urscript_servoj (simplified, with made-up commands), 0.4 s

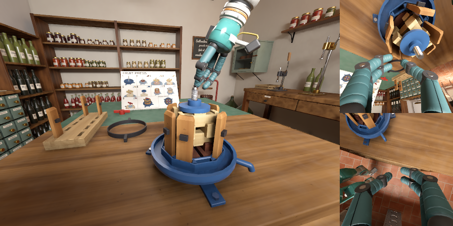R joints 87 86 -68 118 -75 65 -93, 440 -218 203, 21 34 -92, 82 -58 -3, 17, tips 0 -18 146, 12 17 147, -12 17 147. L joints 112 26 -89 53 -85 106 -146, 558 105 221, -1 39 -92, -97 21 10, 17, tips 0 18 146, 12 -16 146, -12 -16 146. Torso joints 482. Base. Head 24 17. Camera 194 38 242, 87 39 -30, 41 -91 0
right: servoj([1.5167, 1.4990, -1.1927, 2.0550, -1.3082, 1.1332, -1.6243])
right: rq_move(220)
right: set_thumb([0.000, -0.018, 0.146])
right: set_index([0.012, 0.017, 0.147])
right: set_middle([-0.012, 0.017, 0.147])
left: servoj([1.9499, 0.4536, -1.5478, 0.9270, -1.4802, 1.8464, -2.5529])
left: rq_move(221)
left: set_thumb([0.000, 0.018, 0.146])
left: set_index([0.012, -0.016, 0.146])
left: set_middle([-0.012, -0.016, 0.146])
set_torso([0.482])
set_base([0.000, 0.000, 0.0000])
set_head([0.4191, 0.3004])

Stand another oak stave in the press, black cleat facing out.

right: servoj([1.5178, 1.4988, -1.1923, 2.0554, -1.3083, 1.1339, -1.6233])
right: set_thumb([0.000, -0.017, 0.146])
right: set_middle([-0.012, 0.016, 0.147])
left: servoj([1.9503, 0.7066, -1.6329, 0.9853, -1.1704, 1.8632, -1.8925])
left: set_thumb([0.000, 0.017, 0.145])
left: set_index([0.012, -0.017, 0.146])
left: set_middle([-0.012, -0.017, 0.146])
set_head([0.4173, 0.3000])
